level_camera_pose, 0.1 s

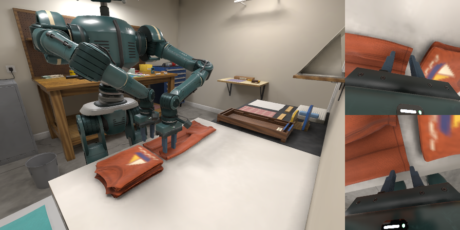R -114 381 708, 0 100 -1, -72 -1 -69, 38. L -8 382 616, 0 100 1, -71 1 -70, 39. Base. Camera 430, 1 35 94, 100 -1 0
R472595427500600499428499431038 L498596404500600501429501430039 B500500500

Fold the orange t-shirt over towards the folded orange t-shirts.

R472596428500600499429499429038 L498596404501600500430501429039
